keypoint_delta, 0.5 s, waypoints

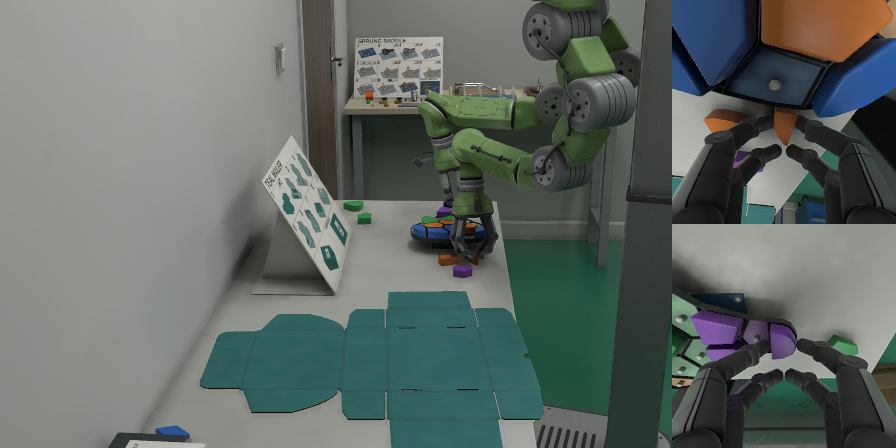R 303 700 2145, 23 97 -2, 11 0 99, 28, tips 18 -22 147, 18 22 147, -18 8 143, -18 -9 143. L 307 744 1848, 3 97 -23, 99 0 16, 18, tips 19 17 146, 18 -17 146, -18 -10 144, -18 10 144. Base. Camera 769, -1 34 94, 100 3 0

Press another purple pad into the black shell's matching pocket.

R499483499501500505500500496t500501500i500498499m500505504r500494504 L500493500485501497516501502t500485494i500520492m500512495r500488495 B500500500
